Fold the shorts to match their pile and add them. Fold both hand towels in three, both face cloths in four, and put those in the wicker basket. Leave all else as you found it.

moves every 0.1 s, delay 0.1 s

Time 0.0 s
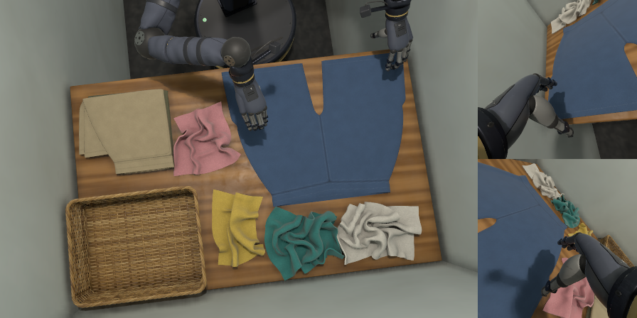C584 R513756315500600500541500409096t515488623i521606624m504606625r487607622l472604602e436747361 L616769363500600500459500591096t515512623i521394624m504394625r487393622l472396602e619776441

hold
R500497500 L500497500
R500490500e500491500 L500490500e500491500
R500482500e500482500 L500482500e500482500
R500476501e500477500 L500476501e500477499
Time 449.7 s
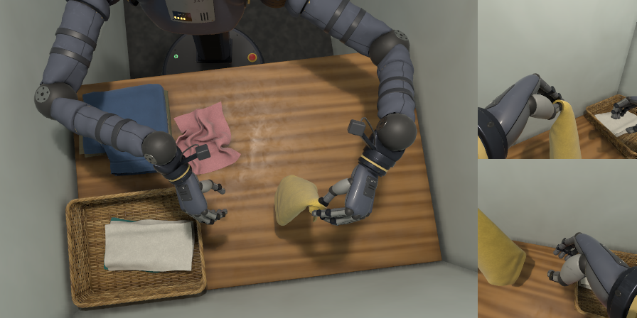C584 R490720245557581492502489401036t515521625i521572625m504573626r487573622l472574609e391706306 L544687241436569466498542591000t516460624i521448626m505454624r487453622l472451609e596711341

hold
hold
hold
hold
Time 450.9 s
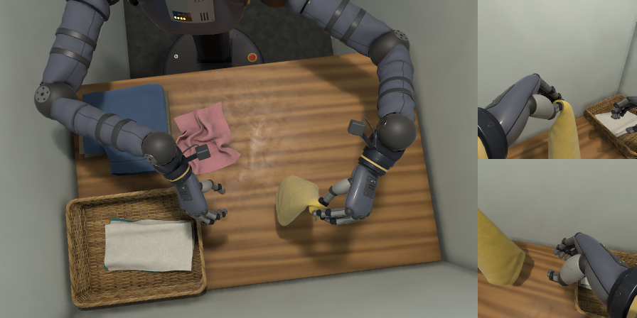C584 R490720245557581492502489401036t515521625i521572625m504573626r487573622l472574609e391706306 L544687241436569466498542591000t516460624i521448626m505454624r487453622l472451609e596711341

hold
hold
hold
hold
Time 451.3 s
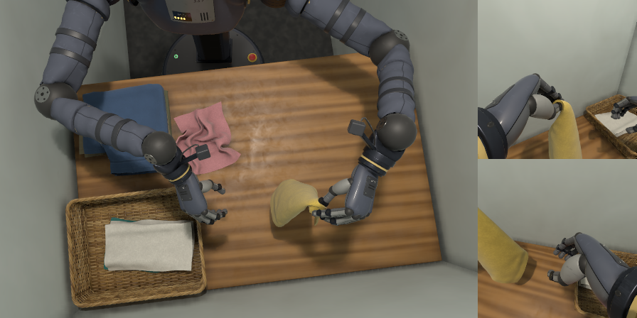C584 R490720245557581492502489401036t515521625i521572625m504573626r487573622l472574609e391706306 L544687241436569466498542591000t516460624i521448626m505454624r487453622l472451609e596711341

hold
hold
hold
hold
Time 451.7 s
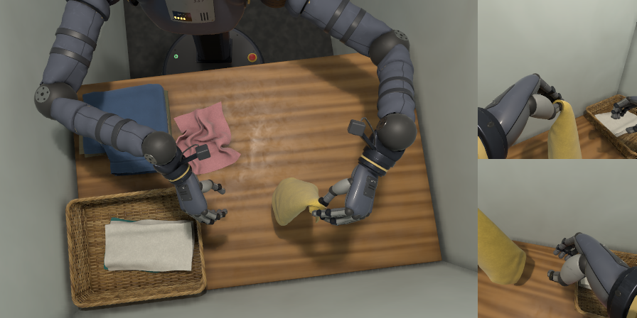C584 R490720245557581492502489401036t515521625i521572625m504573626r487573621l472574609e391706306 L544687241436569466498542591000t516460624i521448626m505454624r487453622l472451609e596711341

hold
hold
hold
hold
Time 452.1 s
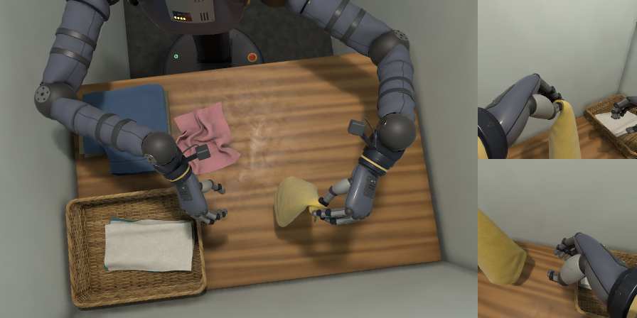C584 R490720245557581492502489401036t515521625i521572625m504573626r487573621l472574609e391706306 L544687241436569466498542591000t516460624i521448626m505454624r487453622l472451609e596711341

hold
hold
hold
hold
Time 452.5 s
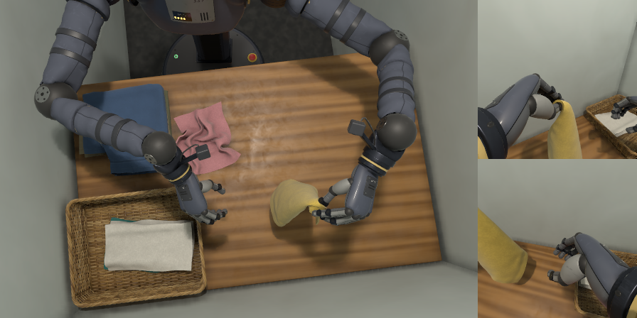C584 R490720245557581492502489401036t515521625i521572625m504573626r487573622l472574609e391706306 L544687241436569466498542591000t516460624i521448626m505454624r487453622l472451609e596711341

hold
hold
L501499501501499497500
L502499502501497493500
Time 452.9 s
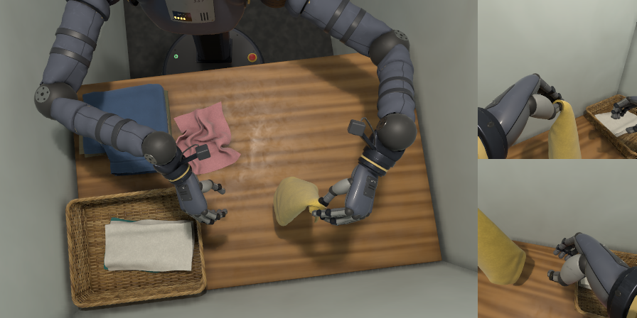C584 R490720245557581492502489401036t515521625i521572625m504573626r487573622l472574609e391706306 L544687241436569466498542591000t516460624i521448626m505454624r487453622l472451609e596711341

L504499503502495489500
L506498503502494486500
L506498503502494485500
L506499503503494485500
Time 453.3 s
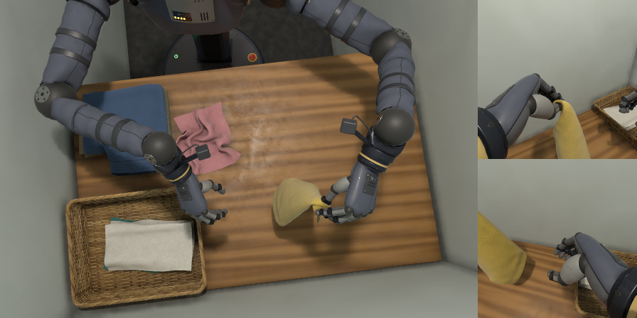C584 R490720245557581492502489401036t515521625i521572625m504573626r487573621l472574609e391706306 L546687242449579465498540592000t516459624i521448626m505455624r487453622l472451609e596708340

L506499503503494485500
L506498503503493485500e497486497
L506498504502493485500
L506498504502493485500
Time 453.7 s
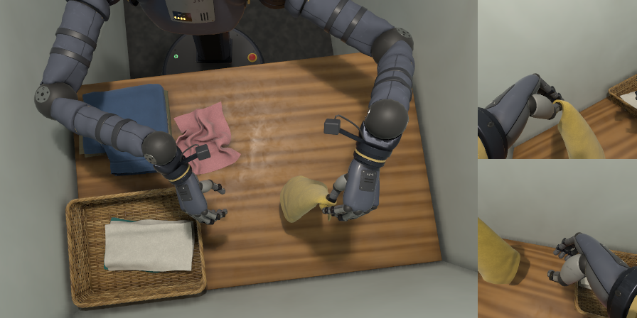C584 R490720245557581492502489401036t515521625i521572625m504573626r487573622l472574609e391706306 L550687243471589464498537593000t516459624i521448626m505455624r487453622l472451609e595703338

L505499503503494485500
L505500503503494485500
L506499503503493485500
L506499503503493485500
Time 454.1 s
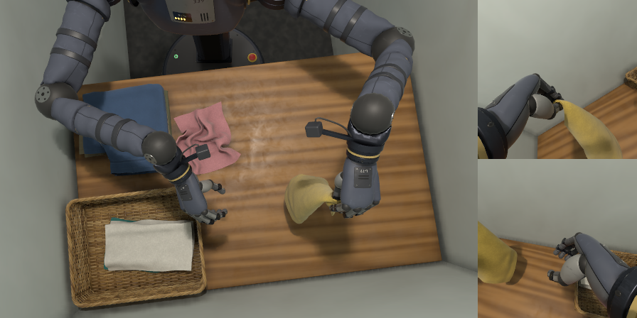C584 R490719245557581492502489401036t515521625i521572625m504573626r487573622l472574609e391706306 L554687244495594466497534594000t517459624i521448626m505455624r487453622l472451609e593699336

L505499503502494485500
L505500503502494485500
L506500503503493485500t505460475
L506500502503493485500
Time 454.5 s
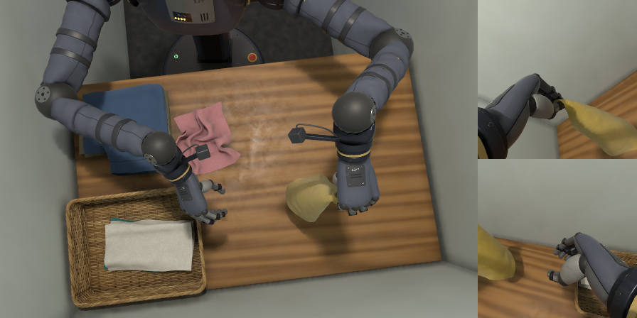C584 R490719245557581492502489401036t515521625i521572625m504573626r487573622l472574609e391706306 L557687246519593470495532595000t517458623i521447626m505455624r487453622l472451609e590695333

L505500502503494485500
L506501502503494485500
L506501503502494485500
L506501503502494486500i497529485
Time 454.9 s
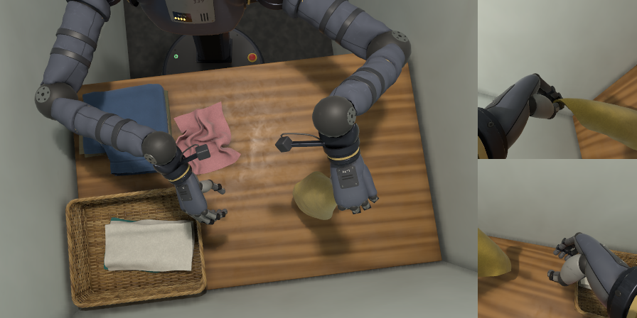C584 R490720245557581492502489401036t515521625i521572625m504573626r487573622l472574609e391706306 L561687247542588477493529595000t517457623i521447626m505455624r487453622l472451609e587693331

L505501502502494488500
L503500501502496491500
L501500501
hold
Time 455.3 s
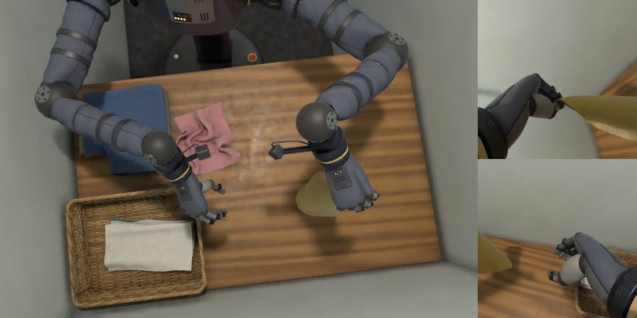C584 R490720245557581492502489401036t515521625i521572625m504573626r487573622l472574609e391706306 L563687248558579483490528596000t518457623i522446627m505455624r487453622l472451609e585691329

hold
hold
hold
hold
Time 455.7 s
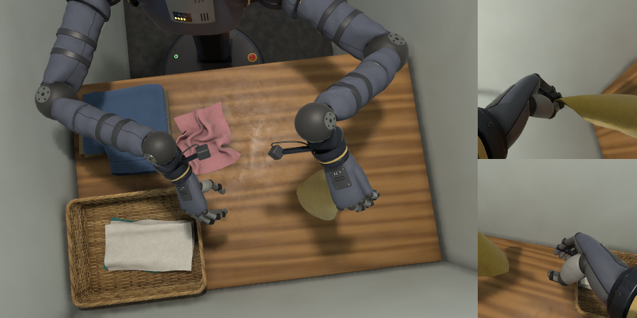C584 R490719245557581492502489401036t515521625i521572625m504573626r487573622l472574609e391706306 L564687248559579483490528596000t518457623i522446627m505455624r487453622l472451609e585691329

hold
hold
hold
hold
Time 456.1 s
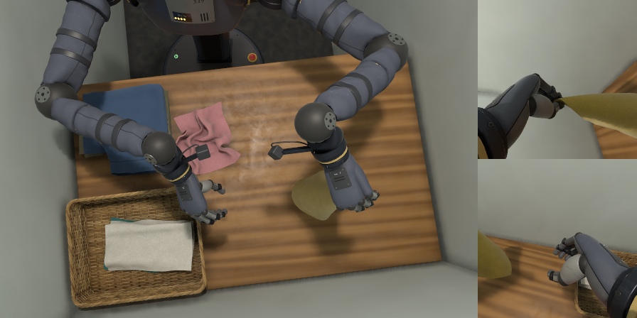C584 R490720245557581492502489401036t515521625i521572625m504573626r487573622l472574609e391706306 L564687248559579483490528596000t518457623i522446627m505455624r487453622l472451609e585691329

hold
hold
hold
hold
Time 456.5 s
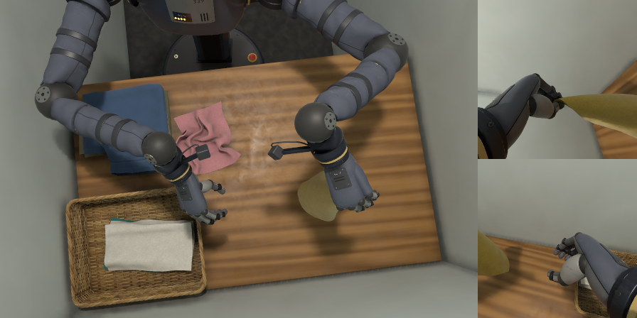C584 R490720245557581492502489401036t515521625i521572625m504573626r487573622l472574609e391706306 L564687248559579483490528596000t518457623i522446627m505455624r487453622l472451609e585691329

hold
hold
hold
hold
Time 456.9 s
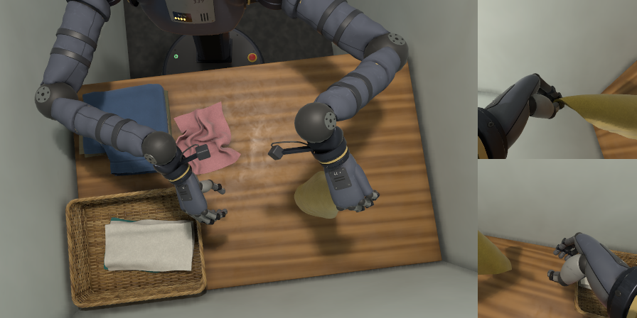C584 R490720245557581492502489401036t515521625i521572625m504573626r487573622l472574609e391706306 L564687248559579483490528596000t518457623i522446627m505455624r487453622l472451609e585691329

hold
hold
hold
hold
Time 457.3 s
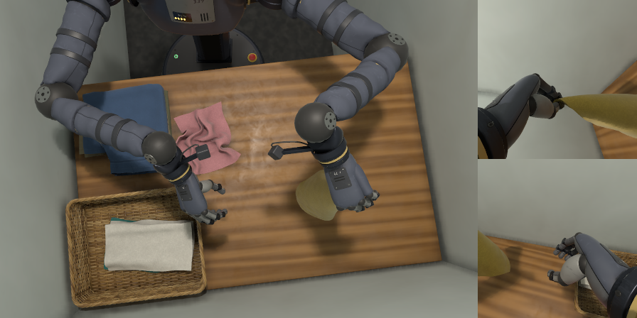C584 R490720245557581492502489401036t515521625i521572625m504573626r487573622l472574609e391706306 L564687248559579483490528596000t518457623i522446627m505455624r487453622l472451609e585691329

hold
hold
hold
hold
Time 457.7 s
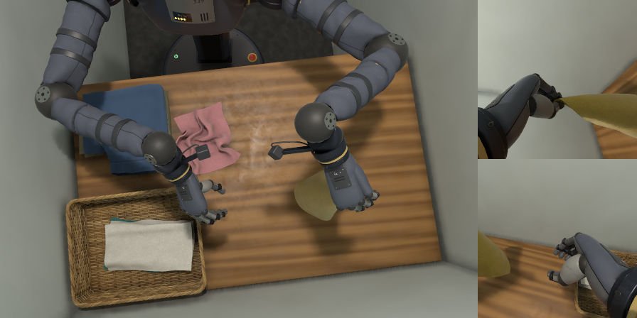C584 R490720245557581492502489401036t515521625i521572625m504573626r487573622l472574609e391706306 L564687248559579483490528596000t518457623i522446627m505455624r487453622l472451609e585691329

hold
hold
hold
hold
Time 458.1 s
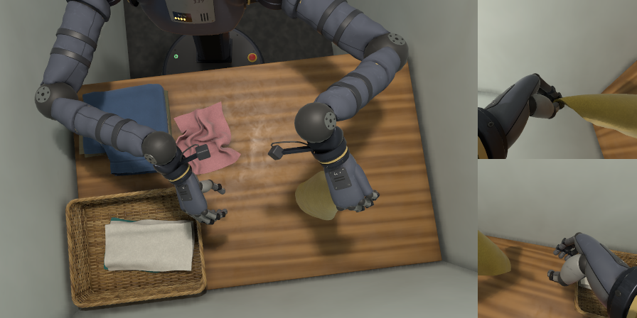C584 R490720245557581492502489401036t515521625i521572625m504573626r487573622l472574609e391706306 L564687248559579483490528596000t518457623i522446627m505455624r487453622l472451609e585691329

hold
hold
hold
hold
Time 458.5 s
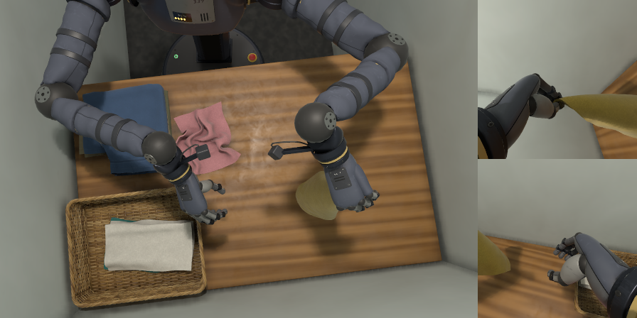C584 R490720245557581492502489401036t515521625i521572625m504573626r487573622l472574609e391706306 L564687248559579483490528596000t518457623i522446627m505455624r487453622l472451609e585691329

hold
hold
hold
hold
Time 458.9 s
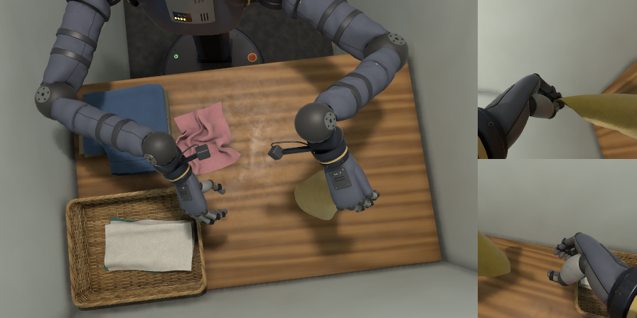C584 R490720245557581492502489401036t515521625i521572625m504573626r487573622l472574609e391706306 L564687248559579483490528596000t518457623i522446627m505455624r487453622l472451609e585691329

hold
hold
hold
hold
hold
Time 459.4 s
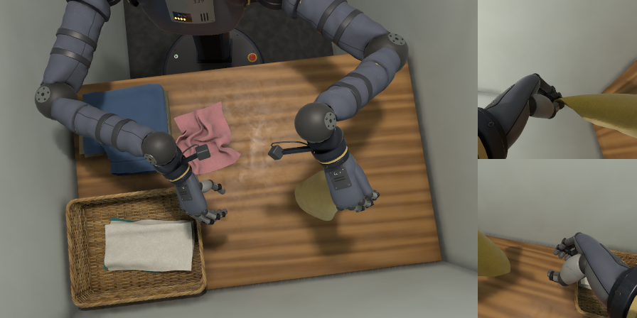C584 R490720245557581492502489401036t515521625i521572625m504573626r487573621l472574609e391706306 L564687248559579483490528596000t518457623i522446627m505455624r487453622l472451609e585691329

hold
hold
hold
hold
hold
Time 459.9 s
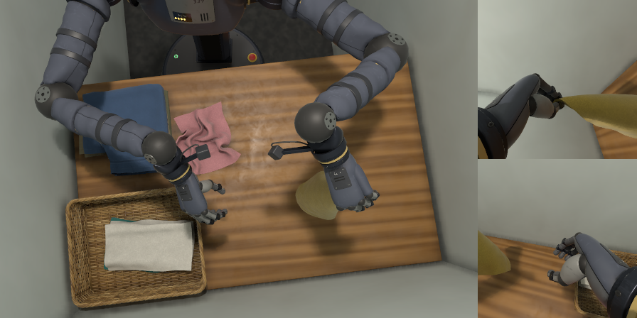C584 R490720245557581492502489401036t515521625i521572625m504573626r487573622l472574609e391706306 L564687248559579483490528596000t518457623i522446627m505455624r487453622l472451609e585691329

hold
hold
hold
hold
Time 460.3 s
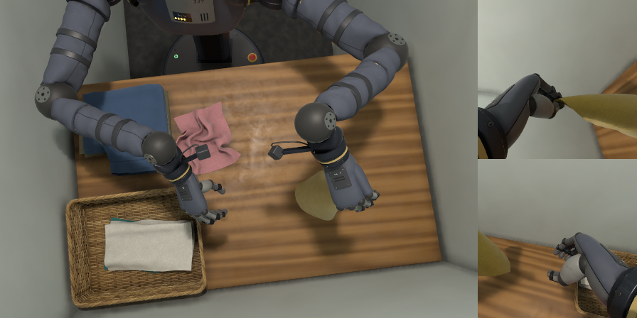C584 R490720245557581492502489401036t515521625i521572625m504573626r487573622l472574609e391706306 L564687248559579483490528596000t518457623i522446627m505455624r487453622l472451609e585691329

hold
hold
hold
hold
hold
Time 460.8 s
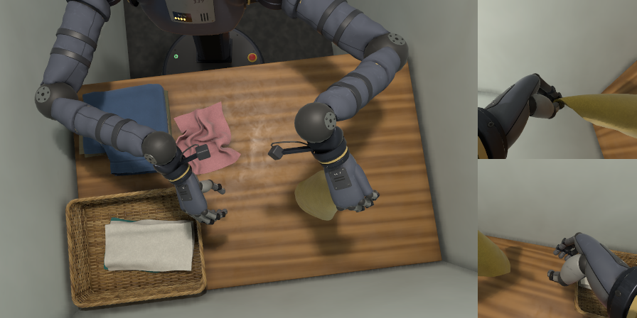C584 R490720245557581492502489401036t515521625i521572625m504573626r487573622l472574609e391706306 L564687248559579483490528596000t518457623i522446627m505455624r487453622l472451609e585691329

hold
hold
hold
hold
